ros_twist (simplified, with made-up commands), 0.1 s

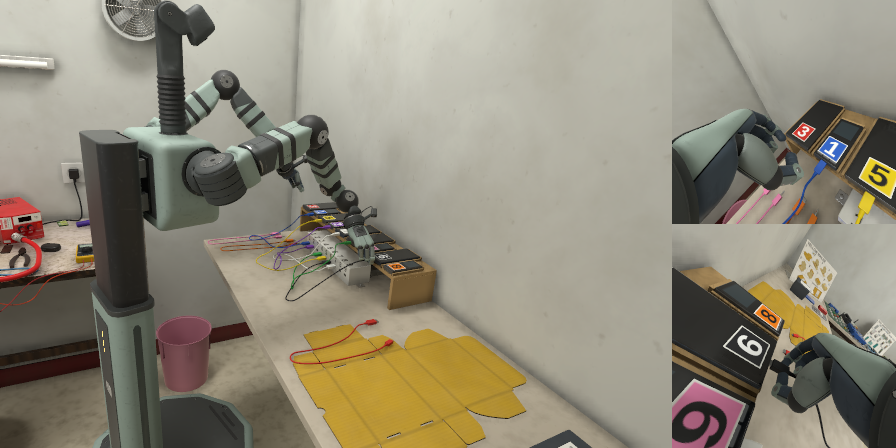R 495 -315 103, 12 -16 -98, -42 -90 9, 0, tips 11 32 88, 15 48 92, 6 38 53, -8 36 47. L 591 136 203, 41 -29 -87, -58 -82 0, 11, tips 14 -23 90, 15 -56 92, 5 -36 62, -8 -34 55. Base. Camera -410 -1118 647, 65 68 -33, 74 -67 8

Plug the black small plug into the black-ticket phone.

right_twist: {linear: {x: 0.011, y: -0.003, z: -0.006}, angular: {x: -0.04, y: 0.01, z: -0.18}}
right_gripper: {position: 0.000}
right_thumb: {thumb_x: -0.007, thumb_y: 0.006, thumb_z: -0.013}
right_index: {index_x: 0.000, index_y: 0.000, index_z: 0.000}
right_middle: {middle_x: 0.000, middle_y: 0.000, middle_z: 0.000}
right_ring: {ring_x: 0.000, ring_y: 0.000, ring_z: 0.000}
left_twist: {linear: {x: 0.004, y: 0.000, z: -0.003}, angular: {x: 0.00, y: 0.00, z: 0.00}}
left_gripper: {position: 0.011}
left_thumb: {thumb_x: 0.000, thumb_y: 0.000, thumb_z: 0.000}
left_index: {index_x: 0.000, index_y: 0.000, index_z: 0.000}
left_middle: {middle_x: 0.000, middle_y: 0.000, middle_z: 0.000}
left_ring: {ring_x: 0.000, ring_y: 0.000, ring_z: 0.000}
cmd_vel: {linear: {x: 0.000, y: 0.000}, angular: {z: 0.00}}
